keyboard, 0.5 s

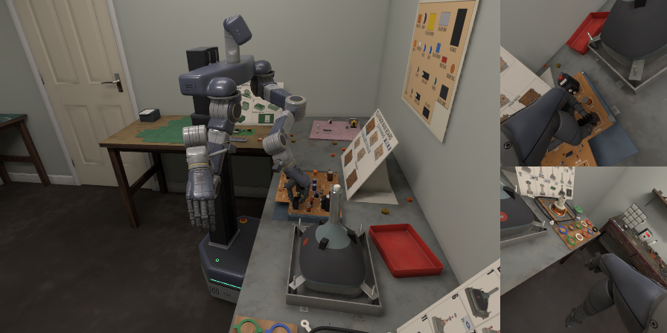R -149 524 716, 0 100 0, 14 0 -99, 96, tips 15 -12 123, 21 106 124, 4 106 125, -13 107 122, -28 104 102. L 140 634 939, -14 99 6, -96 -15 22, 6, tips 16 -32 123, 16 -61 125, 7 -45 63, -11 -43 56, -22 -42 51. Base. Camera 1443, -3 46 89, 100 6 0

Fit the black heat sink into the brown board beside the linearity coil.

L> f3 x6
